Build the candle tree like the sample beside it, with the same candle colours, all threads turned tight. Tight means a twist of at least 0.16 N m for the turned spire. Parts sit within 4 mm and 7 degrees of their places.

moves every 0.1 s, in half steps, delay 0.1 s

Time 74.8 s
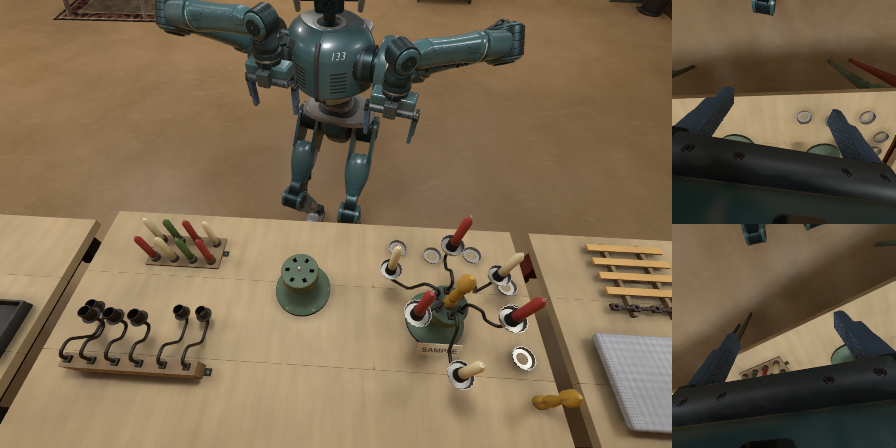C556 R460635438500600500595500468110e396592475 L537644420500600500594500467110e606596449

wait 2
L502500499500498500500
L504500499500494500500
L508498499498488501500
L512498497498484501500
L514498499498480501500e510502515
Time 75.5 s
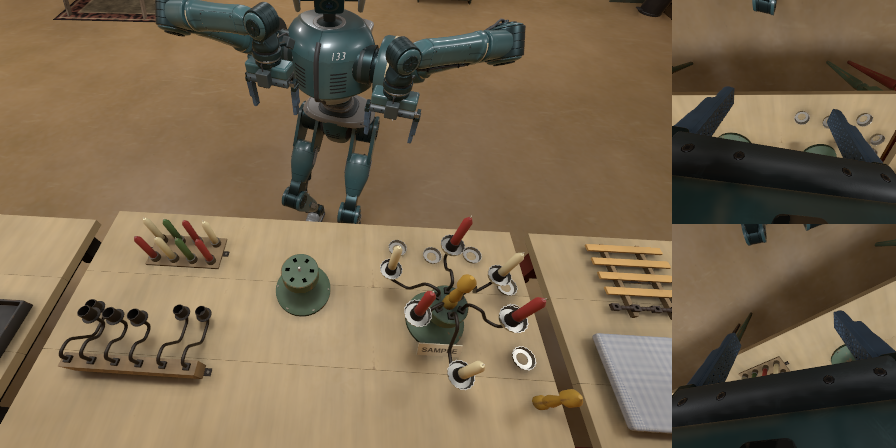C556 R460636438500600500595500468110e396592475 L538644420500600500596500471110e606596450

L516496498499476503500e512500519
L518496497499472503500e514504518
L522496496497468503500e516508519
L525498497497466503500e517512521
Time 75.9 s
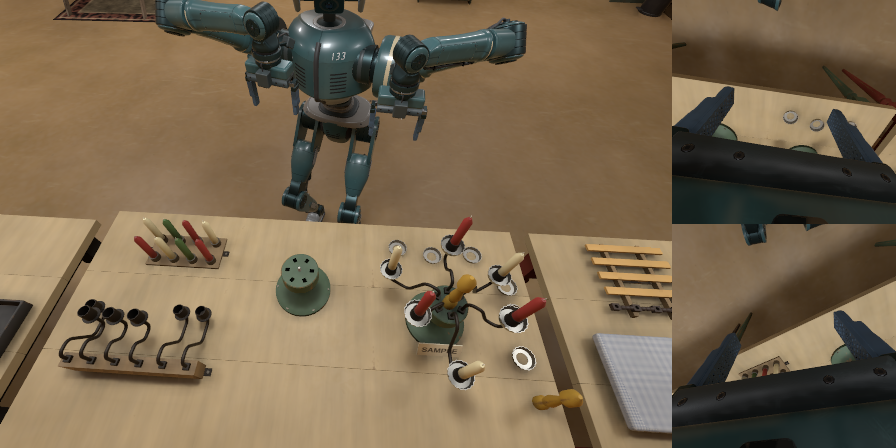C556 R460635438500600500595500468110e396592475 L541643420499600499599501488110e609597453

L525498499498462505500e518514523
L525498499500458506500e520516522
L525500499500456506500e520518522
L525502499500452506500e520520522
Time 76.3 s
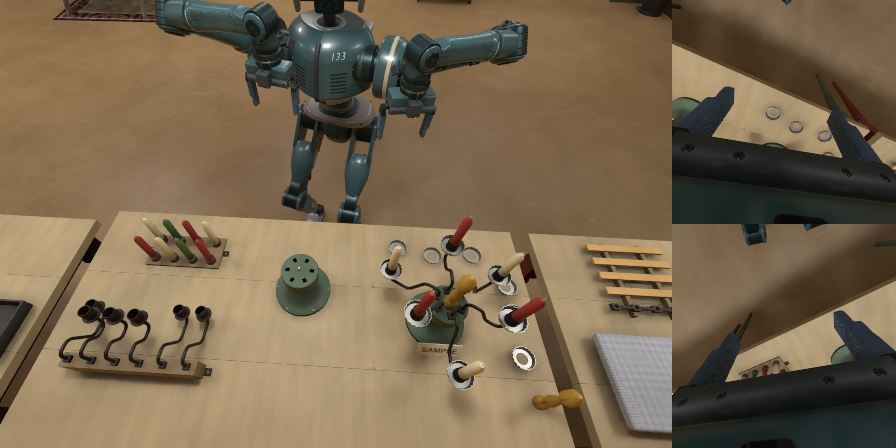C556 R460635438500600500595500468110e396592475 L546643419495600497598505517110e613600458

L525502499501450508500e520524522
L523502499502448510500e522528522
L522506500503448512500e521534520
L518508502504448511500e517532517
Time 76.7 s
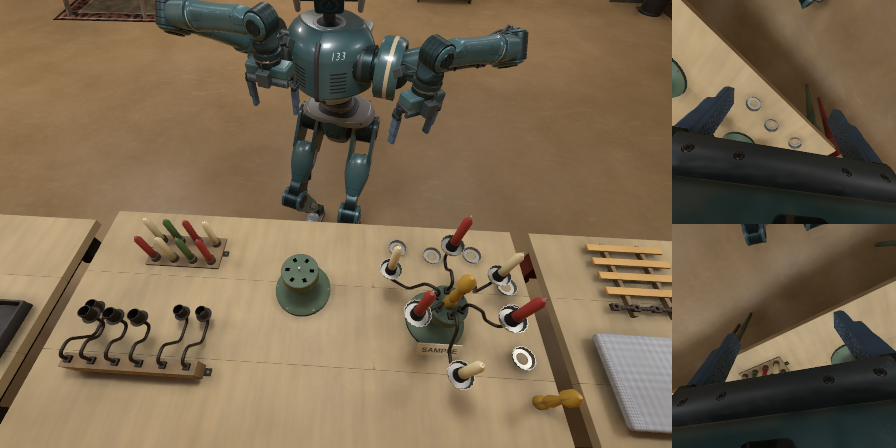C556 R460635438500600500595500468110e396592475 L552643419490599495582512556110e619608463

L514510503507446512500e517534515
L512510502507446512500e514538509
L507510501508446514500
L503512501510446513500e509540501
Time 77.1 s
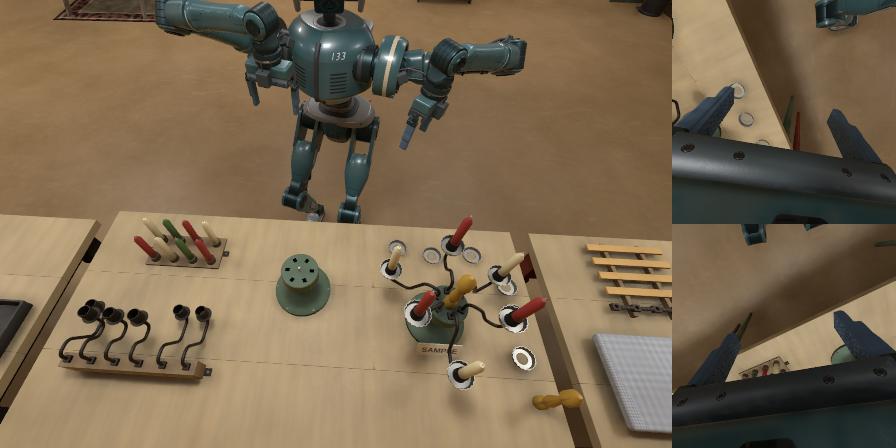C556 R460635438500600500595500468110e396592475 L555645419483598494557515581110e621614465

L496512500512448513500e507536495
L491512499514448514500e505538491
L487512501514450514500e500540485
L483512500515450511500e498536479
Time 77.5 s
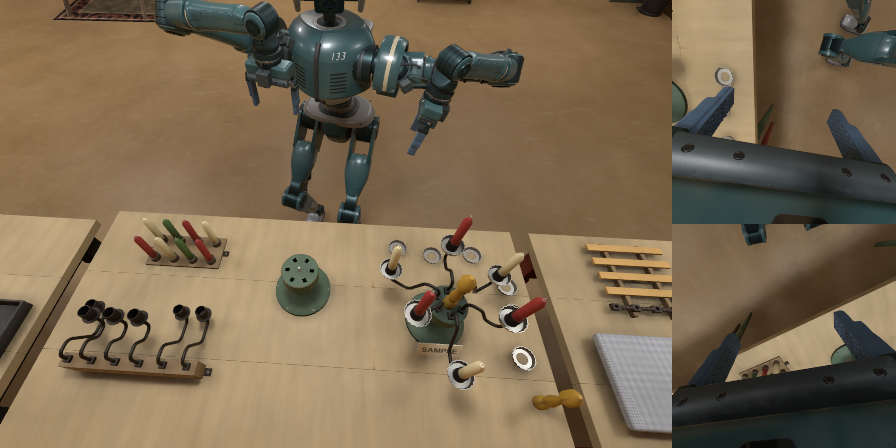C556 R460635438500600500595500468110e396592475 L554647419476597494520511597110e623622465

L480510499516452509500e496530474
L476508499516454507500e493528471
L473504498513454506500e489524468
L471502498515454505500e487520467
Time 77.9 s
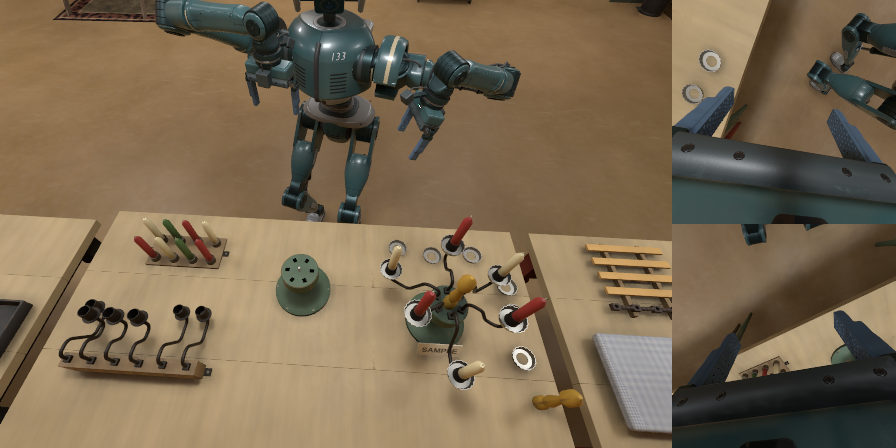C556 R460636438500600500595500468110e396593475 L549650419471596496480498598110e621631458

Re501496502 L470502499514456503500e486510465
L470500499513458501500e482504466
Re501498502 L468496500512454497500e480496461
L470496499509456496500e479492463
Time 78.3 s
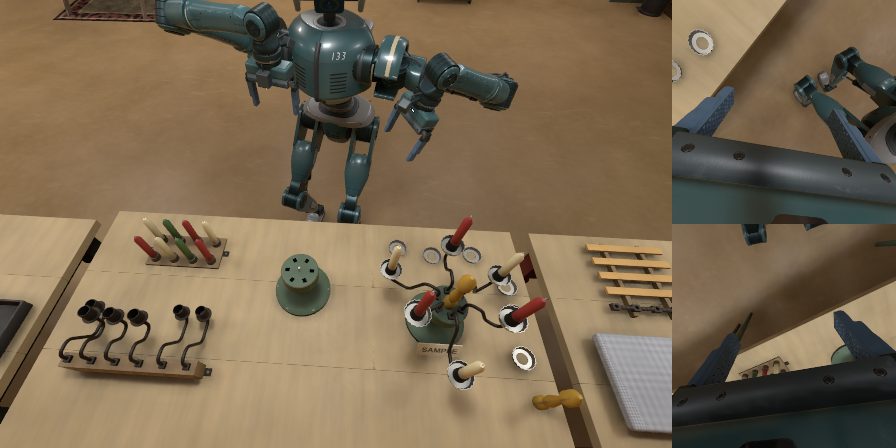C556 R460635438500600500595500468110e396592476 L543650419471596495450489586110e618632450

Re501500502 L474494500507458495500e480486467
L477494501507458495500e480478471
Re499506496 L478492500504456494500e481474473
L482492498501456493500e480470476
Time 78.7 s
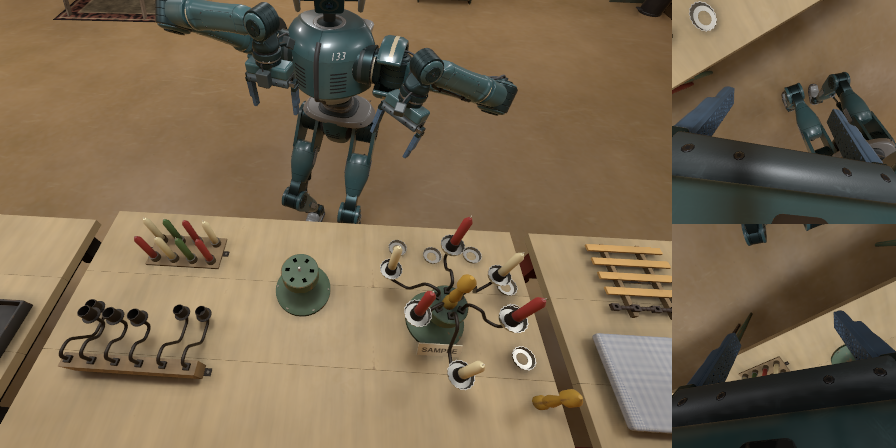C556 R460635438500600500595500468110e396591476 L538649419476597493428488568110e615629445

L487490499501458491500e481466480
L490488497499458492500e483464483
L492488497494458491500e484462487
L497488497493458492500e484460493
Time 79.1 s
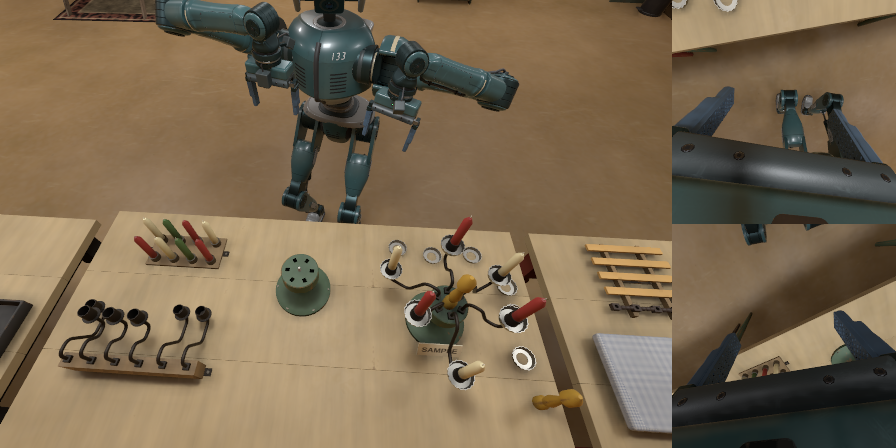C556 R460636438500600500595500468110e396592475 L535647419486598487409493541110e611622440

L501488497493458492500e486460497
L503488497491460493500e487462499
L505488496491462495500e488462503
L507486495490462496500e491464506
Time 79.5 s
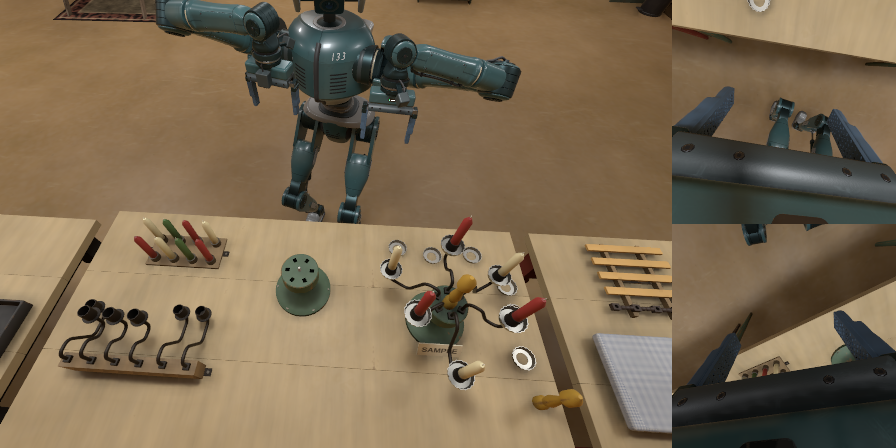C556 R460635438500600500595500468110e396593475 L535644418499597477400501508110e607612439

L509486494490464496500e492464507
L509488494488468496500e493468509
L509488496488470498500e494470511
L511488496488472498500e496474510
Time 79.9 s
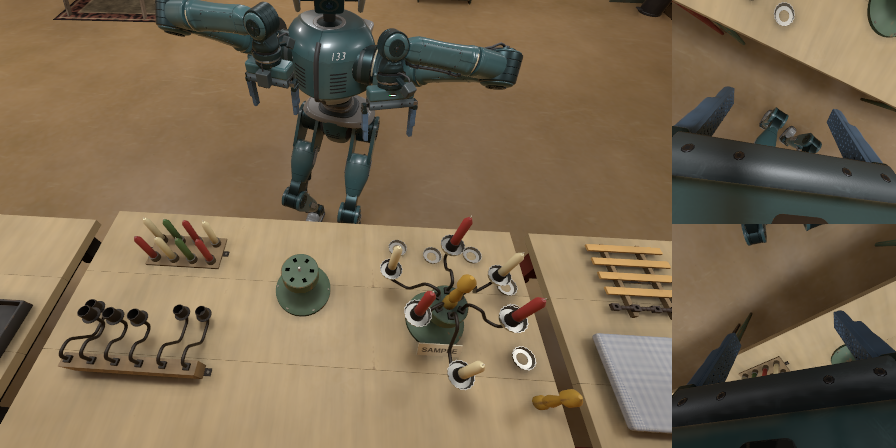C556 R460636438500600500595500468110e396593475 L537642417507595470401503485110e606606441

L511488496490474497500e495476509
L509490496491476499500e496478510
L508490499491480499500e500482511
L508492499493484499500e499486507
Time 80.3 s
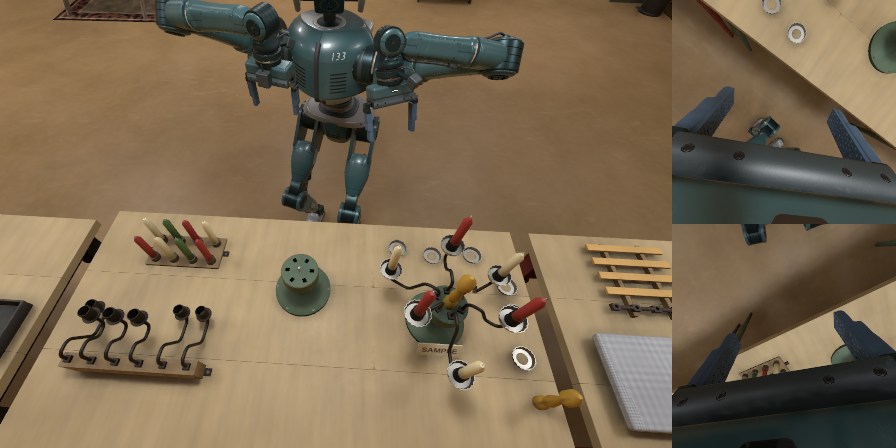C556 R460636438500600500595500468110e396592475 L539639416515593465406502465110e605601443

L507494497496488500500e499488507
L506496498496490500500e499490507
hold
L501500502498498501500
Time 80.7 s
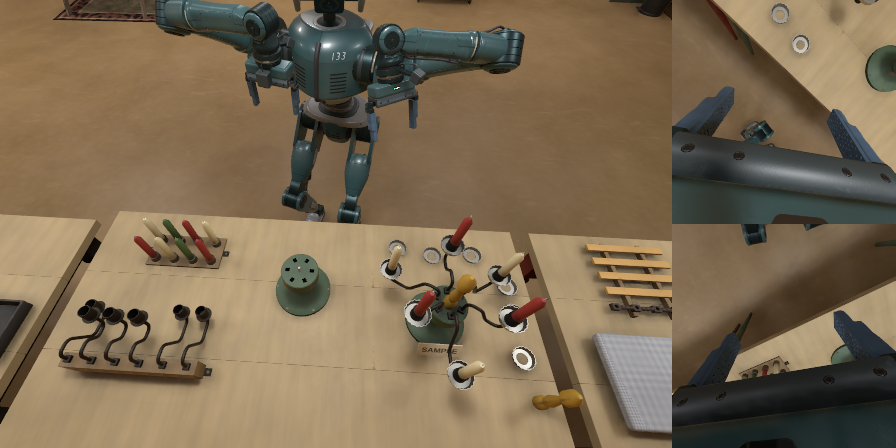C556 R460636438500600500595500468110e396592475 L541638415519591463410500456110e604598445

L500500500
L500500500500500500500
hold
hold
R490494496500514500460
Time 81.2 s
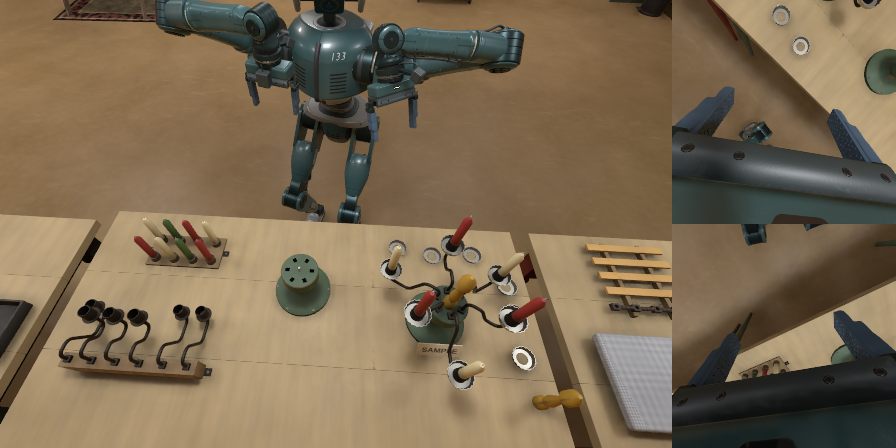C556 R460636438500600500595500468110e396592475 L541638415519591462411500455110e604598445

R477490490500530500460
R460492481500548500460
R447498476502564499460
R442504474502572499460e480496525
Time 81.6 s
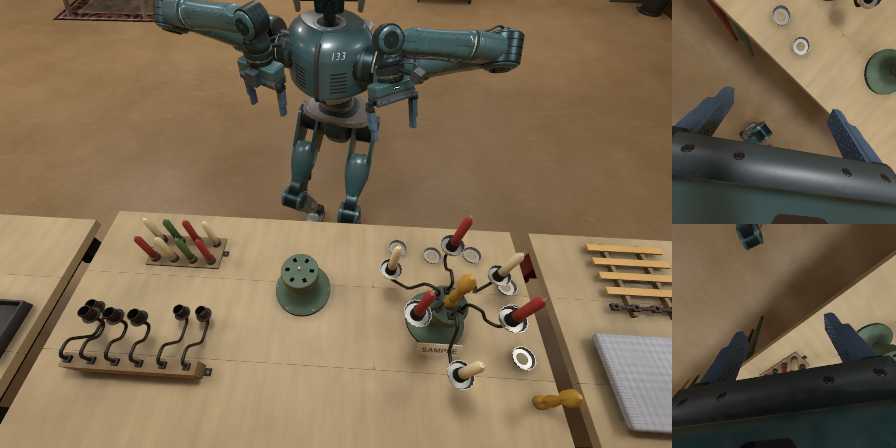C556 R454634435500600500583500444085e394592477 L541638415519591462411500455110e604598445

R441508472500574500460e482496524
R441510472500574500462e482500520
R441510472500576500500e483502517
R439512472500576500500e485502517
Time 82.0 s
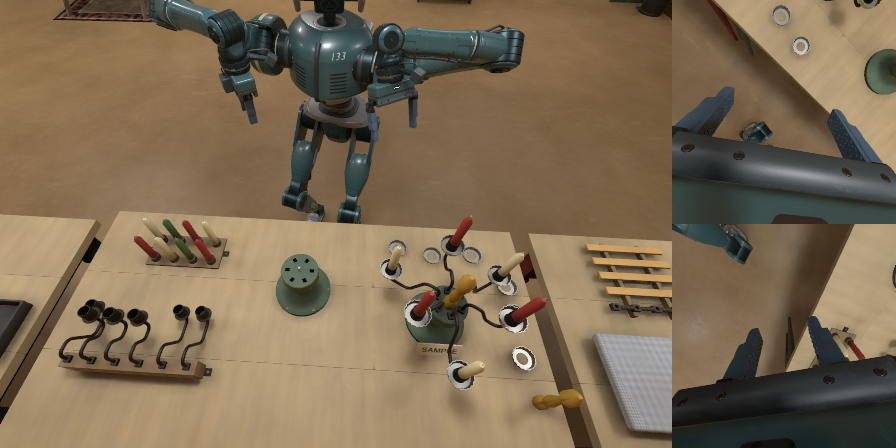C556 R441636429501600501540500408049e390592482 L541638415519591462411500455110e604598445

R439514472500574500500e486504514
R441514472500574500500e488504513
R441514472500576500500e491504510
R441512472500576500500e492504507
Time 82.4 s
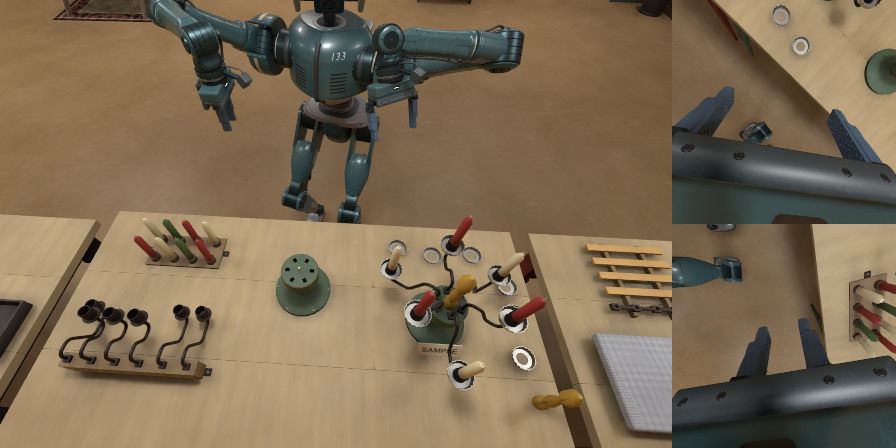C556 R428639423501600500485501401034e387593485 L541638415519591462411500455110e604598445

R441512472497574499500e492504507
R441514472497574499500e493504505
R439516471500574500500e496504501
R441516470500574500500e499504496
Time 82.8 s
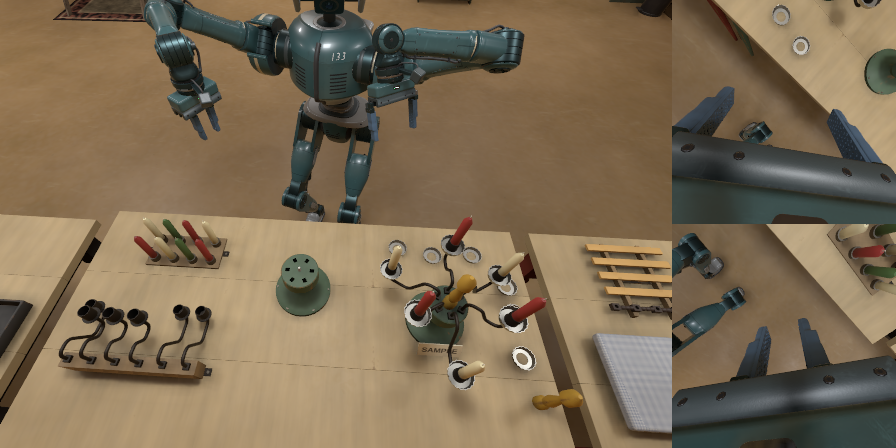C556 R415642417502600499434500425034e386594487 L541638415519591462411500455110e604598445

R441518472500574500500e500504496
R439518472498576501500
R439516472498576501500
R441516472500574500500
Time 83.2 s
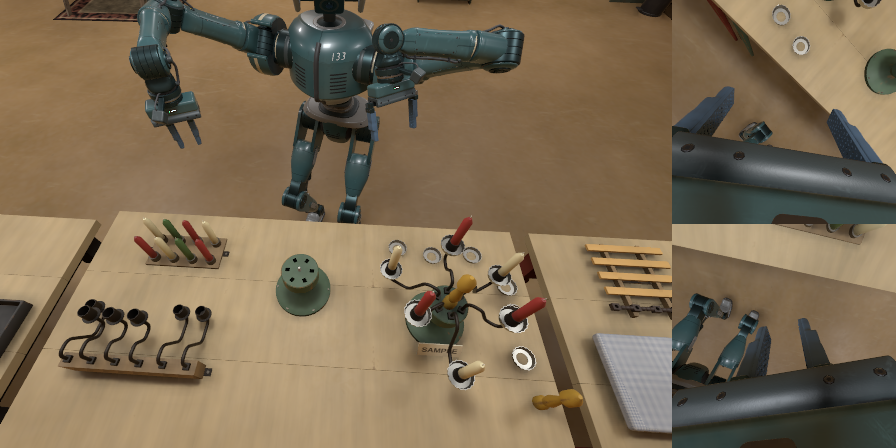C556 R401646410501600497402500478034e386595485 L541638415519591462411500455110e604598445

R441518472500574500500
R441520472499574503500
R439520472499574503500
R447518476498564501500e502522478
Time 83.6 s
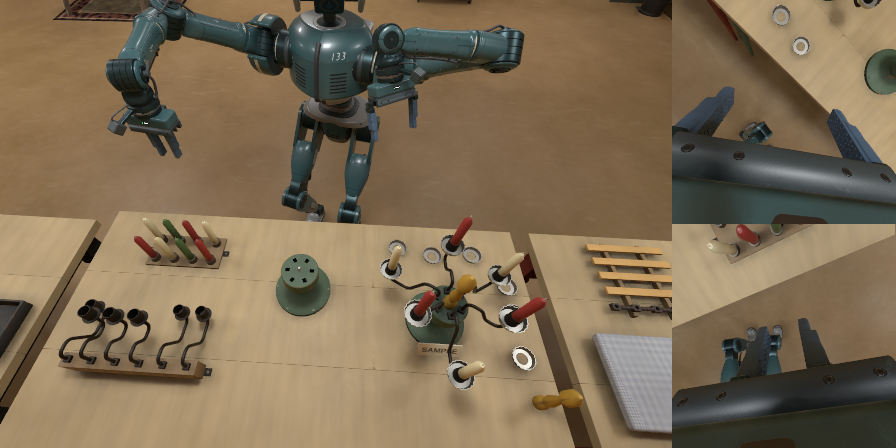C556 R388650404499600497406500533034e387598480 L541638415519591462411500455110e604598445

R456516481498556501500
R469514487500540500500
R481508490500524500500
R491506495500510500500
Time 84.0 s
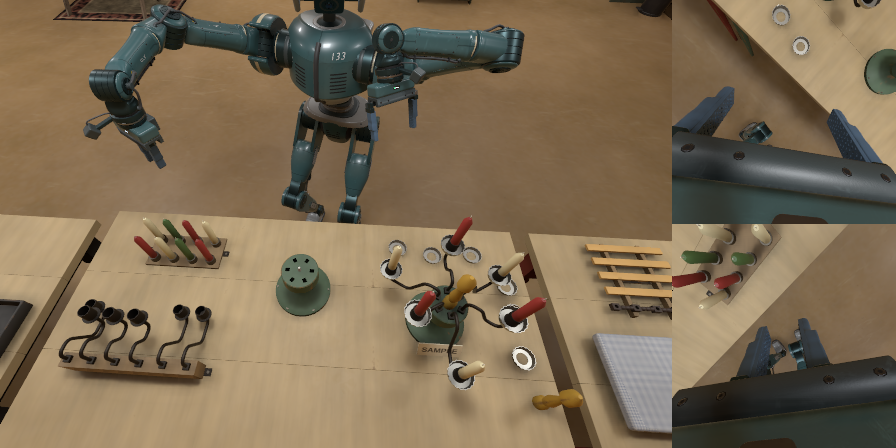C556 R381653401498600497420500559034e387601477 L541638415519591462411500455110e604598445

R497502499
hold
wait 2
B503497505
B510492513
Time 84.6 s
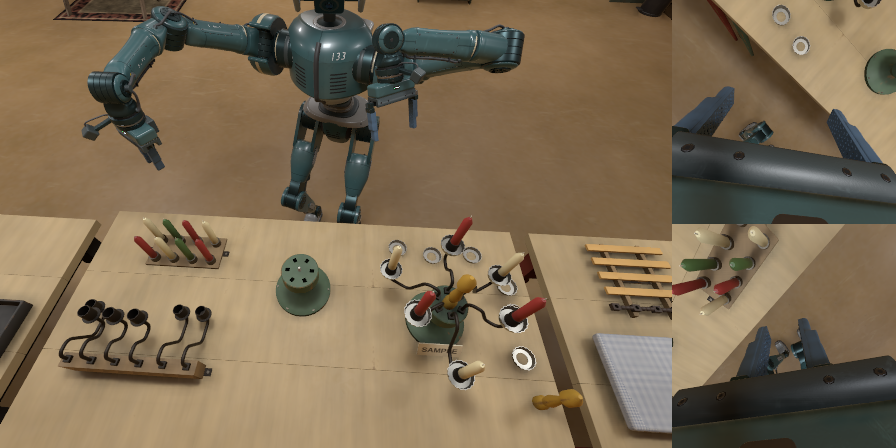C556 R380653400498600497421500561034e387602476 L541638415519591462411500455110e604598445

L499500498 B517487522
B524482531
B529478538
B535474545
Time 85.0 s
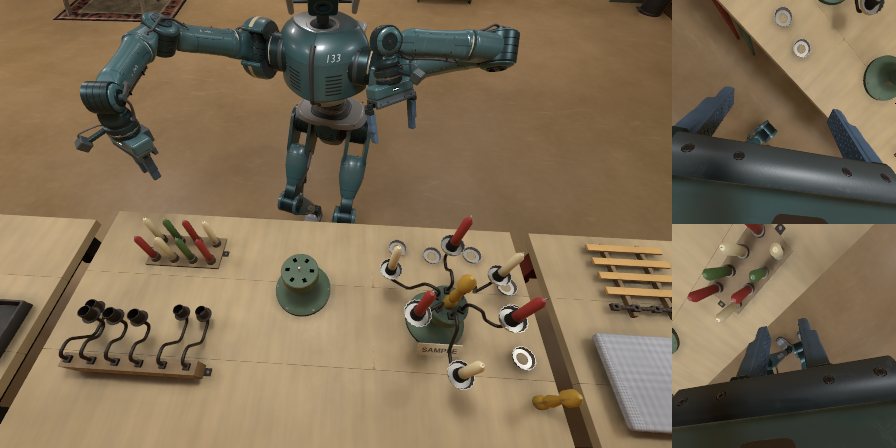C556 R381653389498600497418500557034e383602466 L540638414521591463414500450110e602598447

B540471551
B544468556
L499500498 B545467559
B547466561
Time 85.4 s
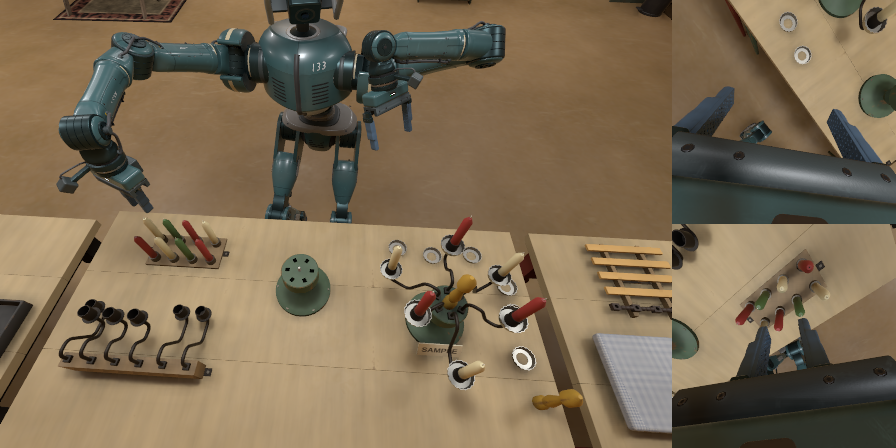C556 R385653356499600497409500542034e374602428 L538638408527591467423500436110e592598452

B547467561
B547467560
B544468557
B540470553
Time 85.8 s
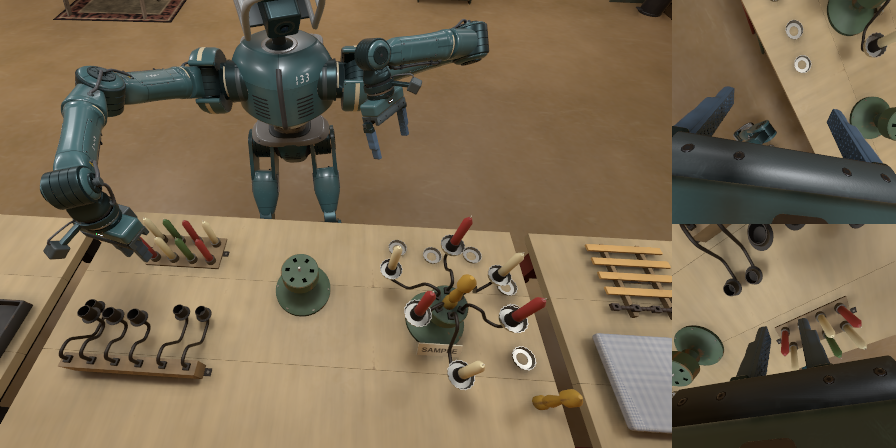C556 R395653327499600497404500526034e373602400 L537638402532591472435500424110e585598454

B537473548
B532477541
B526481534
B519485526
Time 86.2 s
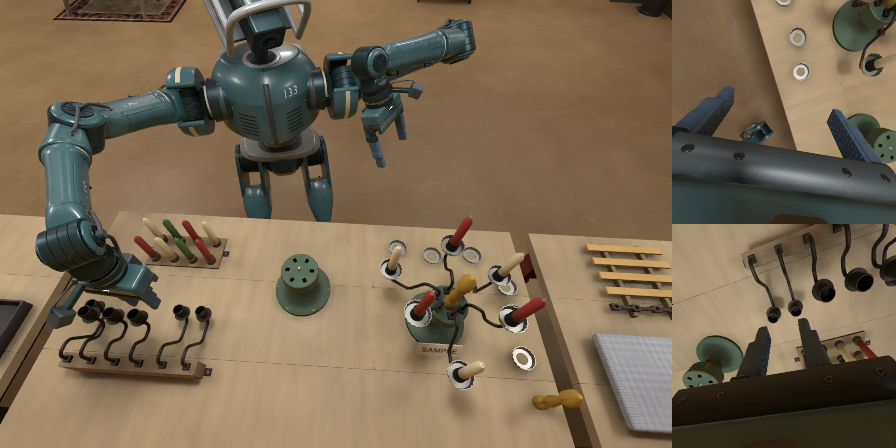C556 R409653300500600497401500511034e376602366 L537638396536591478448500415110e576598455

B512490517
B505495508
hold
hold
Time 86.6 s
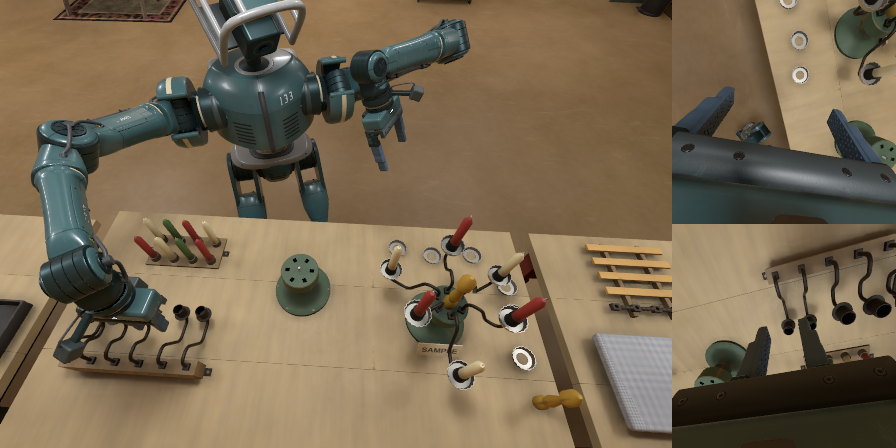C556 R414653293500600497400500506034e377602360 L538638395537591479451500413110e574598456

hold
hold
R501518493
R502542484
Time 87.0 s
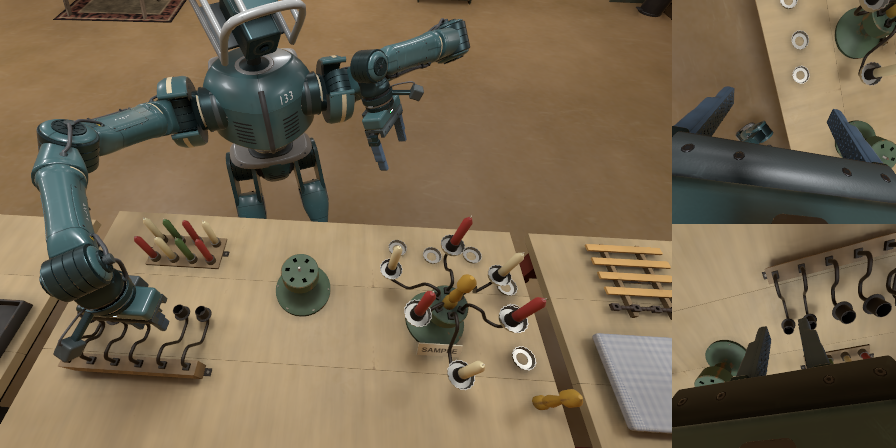C556 R414653293500600496400500507034e377602360 L538638396537591479451500413110e574598456

R504576473
R504598466
R503600471
R504586477
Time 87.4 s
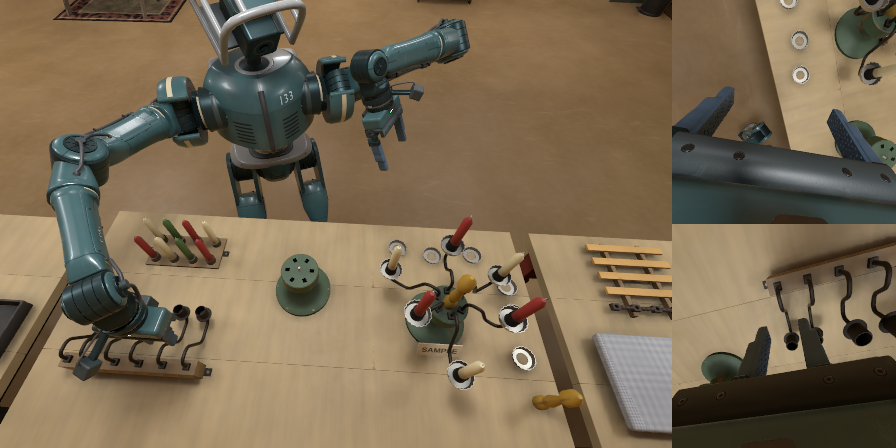C556 R414670287500600497400500506034e381612355 L538638396537591479451500413110e574598456

R502560484
R502538488
R500518496
hold
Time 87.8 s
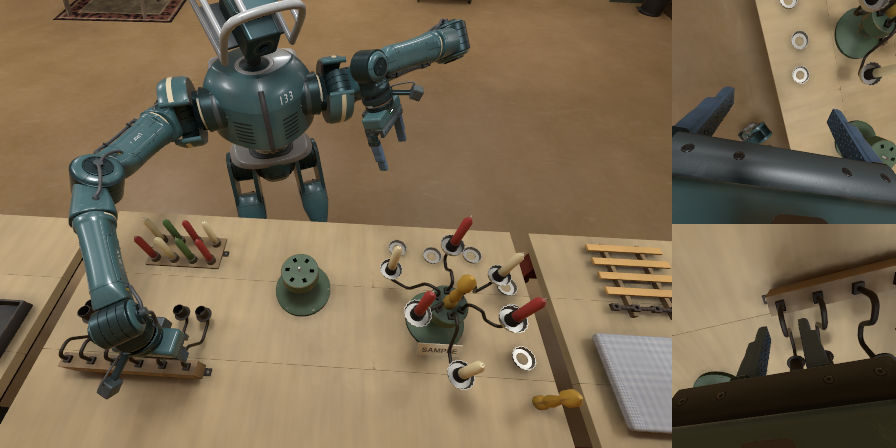C556 R415682284500600497400500506034e383618354 L538638396537591479451500413110e574598456

hold
hold
hold
R501520497
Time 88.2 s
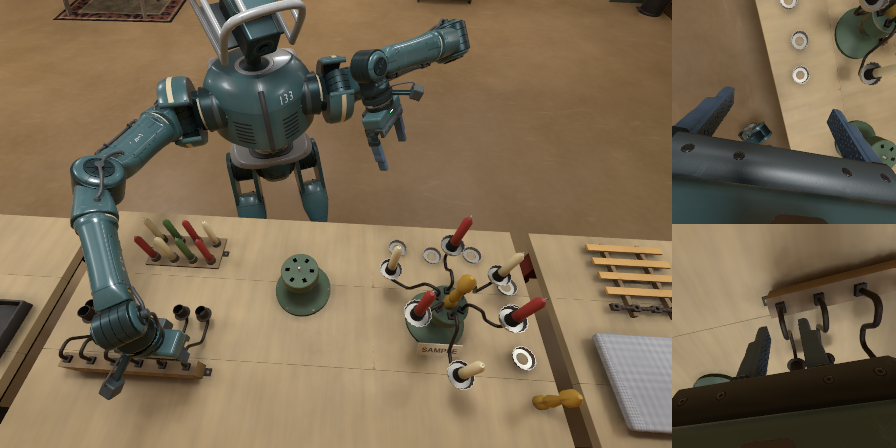C556 R415682284500600496400500506034e383618354 L538638396537591479451500413110e574598456

R503542497
R503550497500498500500
R503544497498498501466
R502532499
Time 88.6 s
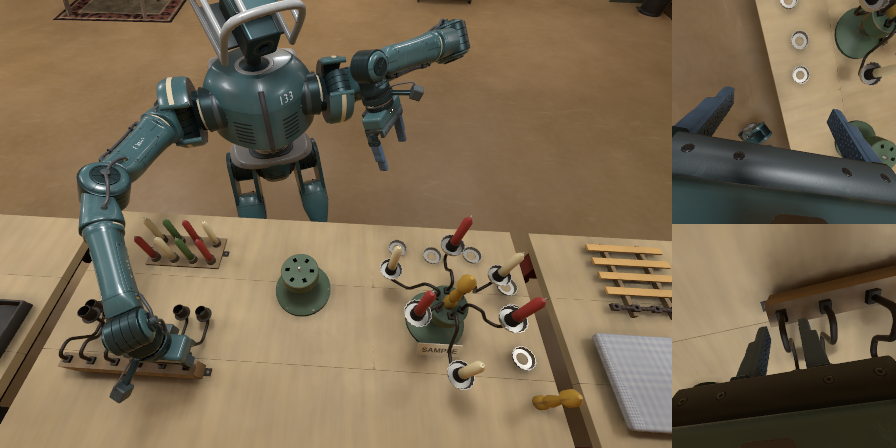C556 R415690284500600496400500506033e384622353 L538638396537591479451500413110e574598456

R502520499500500500500
R500508500
hold
hold
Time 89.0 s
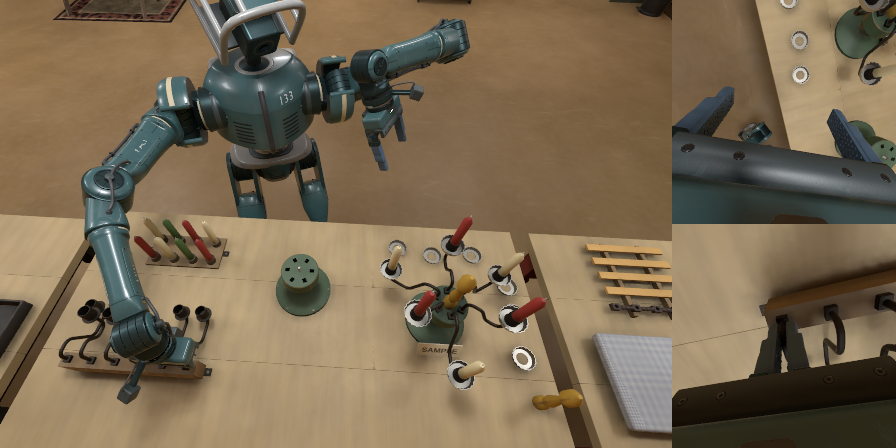C556 R415694283500600496400500505008e385624352 L538638396537591479451500413110e574598456

R501484502
R501466502
R501444502
R501436504500496500500
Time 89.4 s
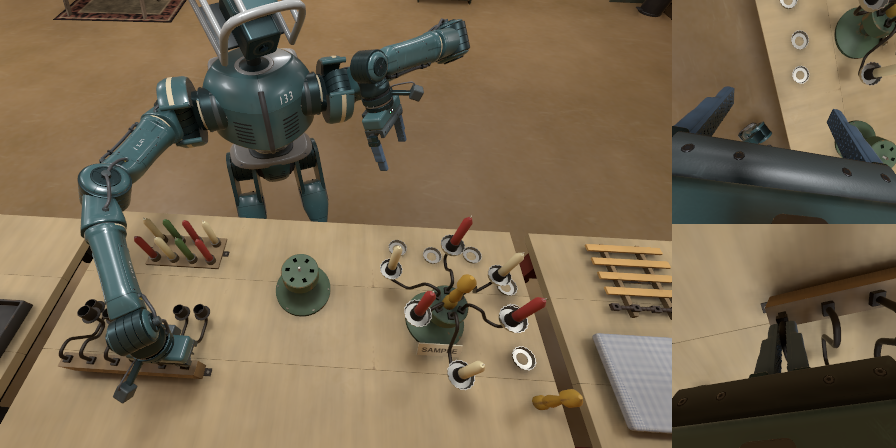C556 R415690284500600496400500506008e384622353 L538638396537591479451500413110e574598456

R516440513502474499500
R533452523502450499500e502468506
R543464528502434499500
R549468532500426500500
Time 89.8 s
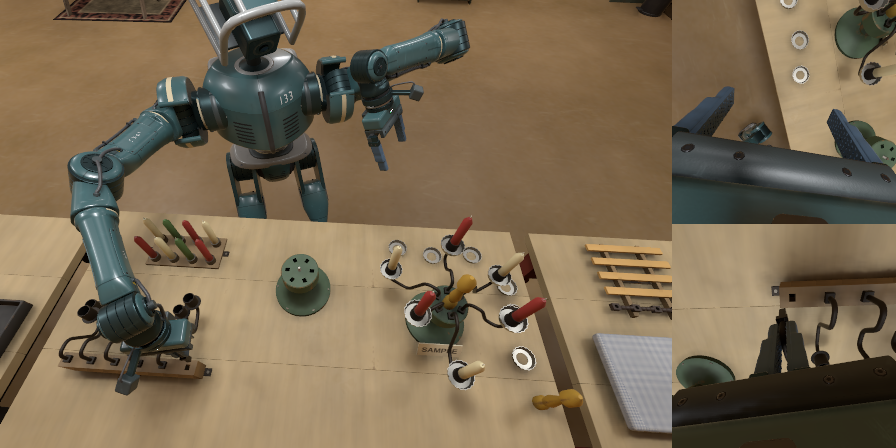C556 R420678287501600496402500480008e383616354 L538638396537591479451500413110e574598456

R549474532501424502500
R548476533503426501500
R550476534502424499500
R549478532502424499500
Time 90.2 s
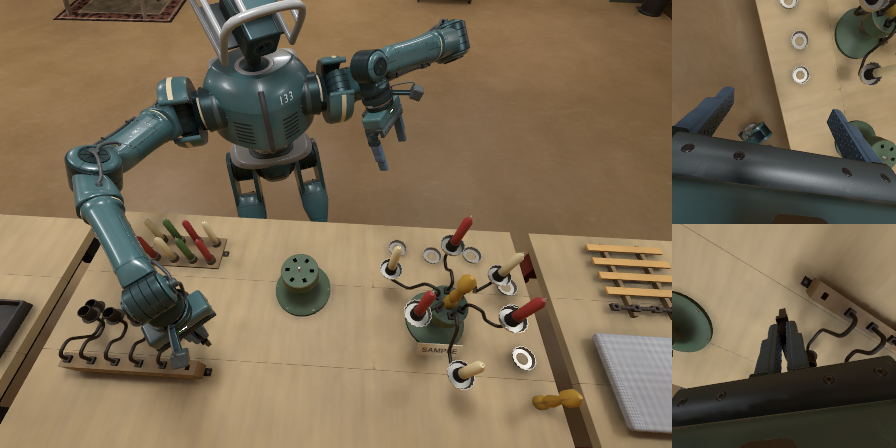C556 R432672295502600498433500426008e385612355 L538638395537591479451500413110e574598456

R548480533503426501500
R548482533501424502500
R548482533501424502500e519490503
R550482534500424500500e522488502
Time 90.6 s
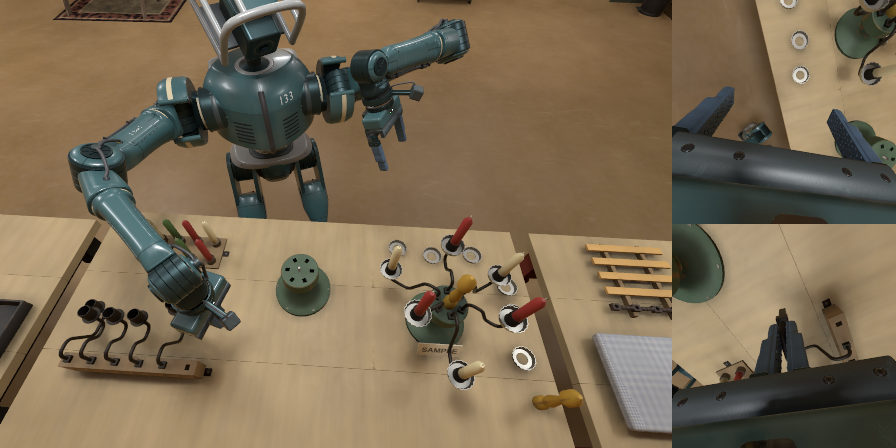C556 R442668302502600500484500401008e388610355 L538638396537591479451500413110e574598456

R550482534501424502500
R548482533501424502500
R548484533501424502500
R548486533500424500500
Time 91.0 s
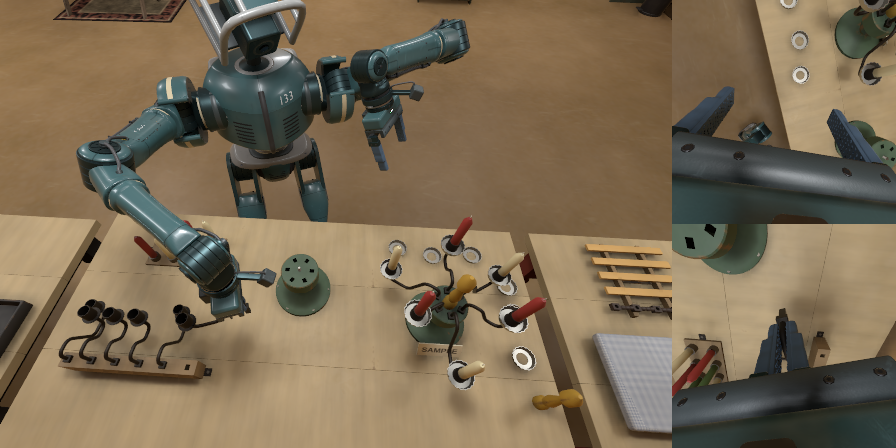C556 R451665308501600501533500405008e392609355 L538638396537591479451500413110e574598456

R548488533500424500500
R549488532498424501500
R549488532498424501500
R547490531499424503500e533494506
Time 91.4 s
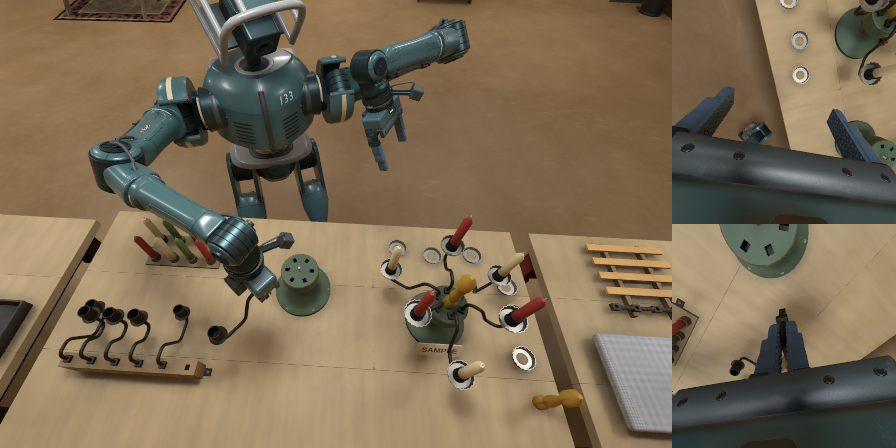C556 R462662315501600501579500438008e398609355 L538638396537591479451500413110e574598456

R547492531498424501500
R547494531498426501500
R547498531498426501500
R547500531500426500500
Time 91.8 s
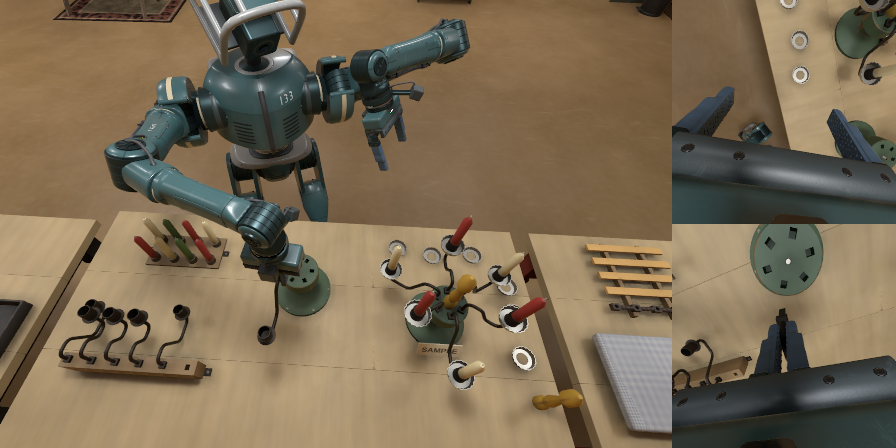C556 R472661322500600500600500490008e405609356 L538638396537591479451500413110e574598456

R543506528500432500500
R537512522497444499500
R526518517497460499500
R515520511499476498500
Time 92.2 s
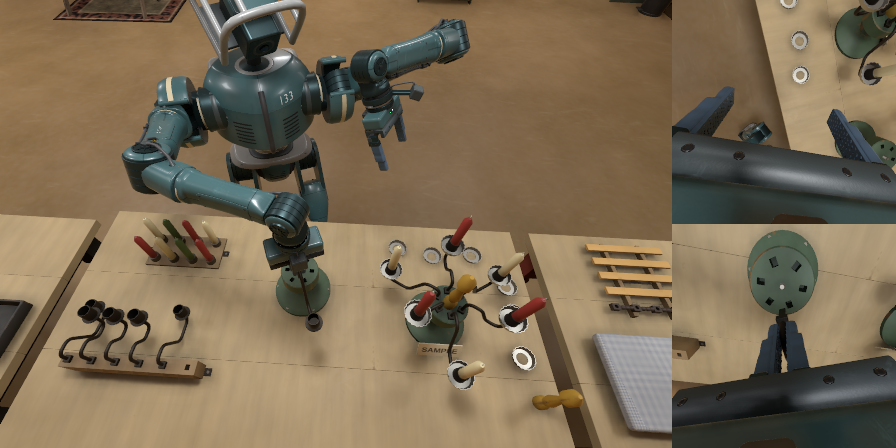C556 R481663327500600500593500536008e412611357 L538638396537591479451500413110e574598456

R506514504500488500500
hold
hold
hold
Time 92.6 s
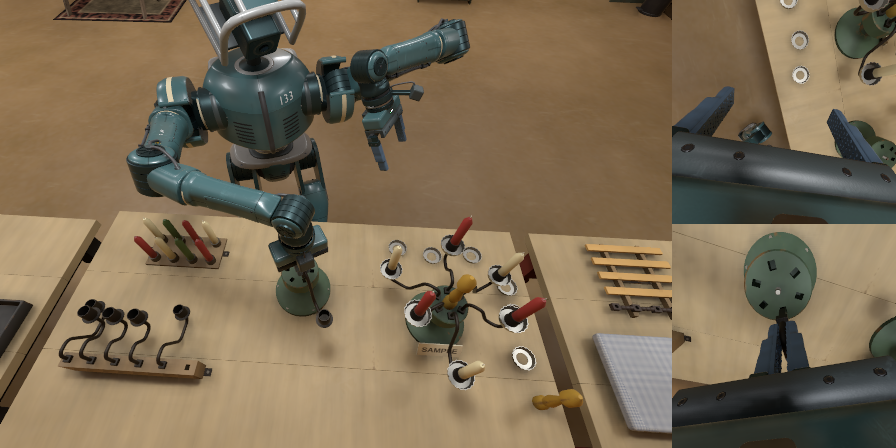C556 R482665328500600500590500544008e413613357 L538638396537591479451500413110e574598456

R501508497497500499500
R502516495497498499500
R502520495
R502518495499498498500
R501516497
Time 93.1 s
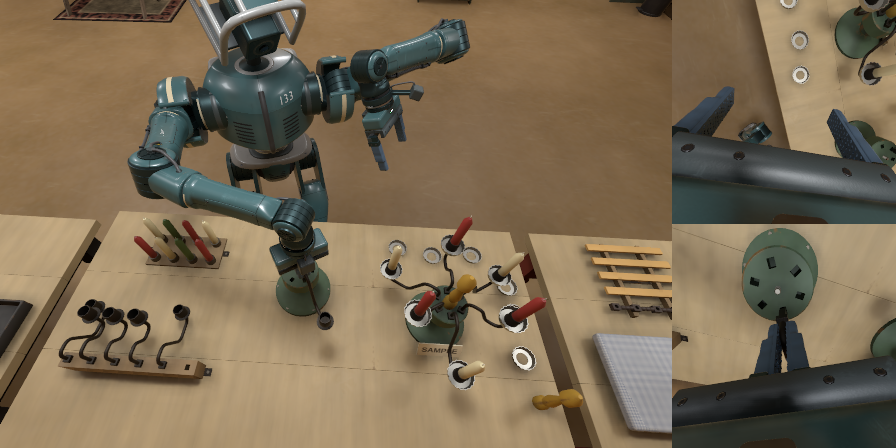C556 R483668327500600499590500545008e413614356 L538638396537591479451500413110e574598456

R500514500
R500510500
hold
hold
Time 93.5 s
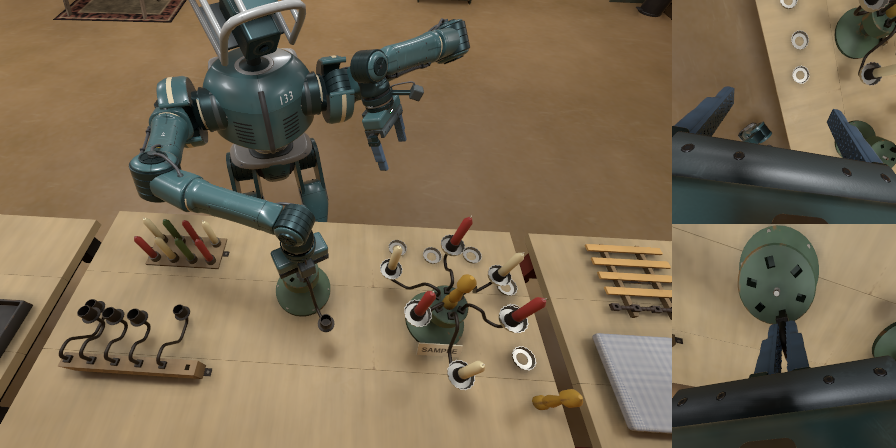C556 R483672327501600499589500545008e413616356 L538638395537591479451500413110e574598456

R500514500
R499530498
R499528498
R500516500
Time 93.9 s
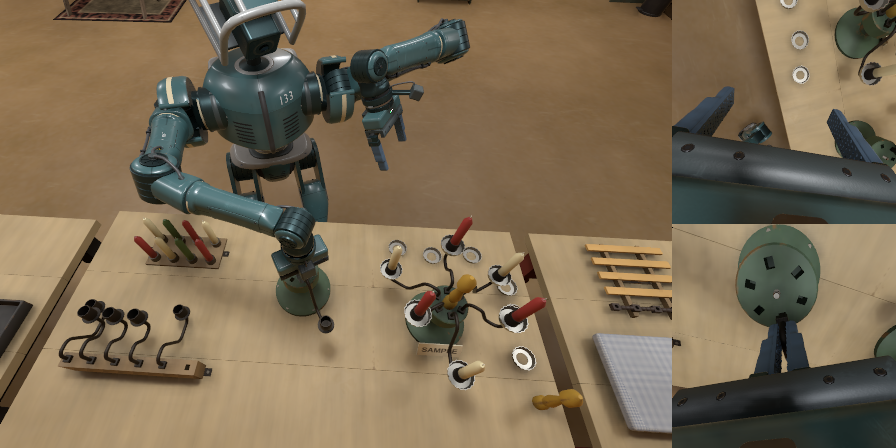C556 R483675327501600499589500545008e413617355 L538638396537591479451500413110e574598456

hold
R500504500498500501514
hold
hold
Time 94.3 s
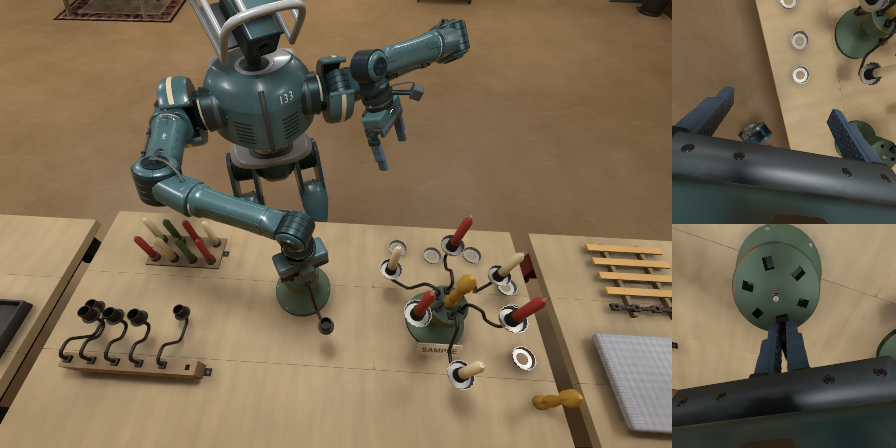C556 R483677327501600499589500545008e413618355 L538638396537591479451500413110e574598456

hold
hold
hold
R500494500
